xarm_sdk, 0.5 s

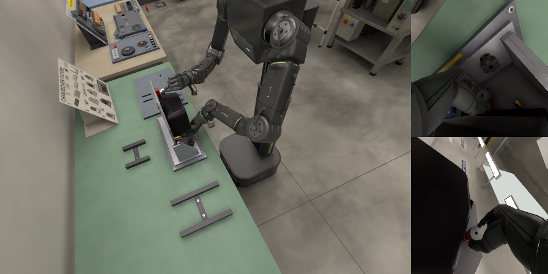R 501 39 1178, 100 0 0, 0 82 57, 18, tips 13 17 104, 12 59 105, 6 38 54, -8 34 48, -18 33 44. L 500 110 960, 100 0 7, -7 14 99, 19, tips 14 -18 105, 12 -61 105, 6 -38 53, -8 -34 48, -18 -35 43. Base. Camera 522 691 1701, -13 -56 -82, -92 38 -11
right.set_servo_cartesian([501.2, 39.1, 1178.1, 89.6, 55.2, 89.4])
right.set_gripper_position(194)
right.move_thumb(13.2, 17.3, 104.4)
right.move_index(12.3, 59.1, 105.2)
right.move_middle(5.6, 37.5, 53.8)
right.move_ring(-7.8, 34.2, 48.0)
right.move_little(-18.0, 33.0, 43.6)
left.set_servo_cartesian([500.4, 109.9, 960.2, 85.7, 8.0, 89.7])
left.set_gripper_position(197)
left.move_thumb(13.7, -18.0, 104.6)
left.move_index(12.5, -60.7, 105.1)
left.move_middle(5.7, -38.0, 52.9)
left.move_ring(-8.0, -34.3, 48.3)
left.move_little(-18.1, -34.5, 43.2)
base.move(0.0, 0.0, 0.0)

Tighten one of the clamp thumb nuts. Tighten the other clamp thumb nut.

right.set_servo_cartesian([501.8, 38.6, 1175.8, -89.5, 73.5, -89.7])
right.set_gripper_position(234)
right.move_thumb(12.8, 14.6, 104.3)
right.move_index(12.1, 61.4, 105.3)
right.move_middle(5.6, 36.5, 56.8)
right.move_ring(-7.8, 34.2, 51.0)
right.move_little(-18.0, 33.0, 44.6)
left.set_servo_cartesian([501.4, 109.1, 960.2, 81.6, 58.6, 82.8])
left.set_gripper_position(223)
left.move_thumb(12.6, -16.3, 104.6)
left.move_index(12.5, -62.0, 105.0)
left.move_middle(5.7, -38.0, 57.8)
left.move_ring(-8.0, -34.3, 53.3)
left.move_little(-18.1, -33.2, 48.8)
base.move(0.0, 0.1, 0.0)
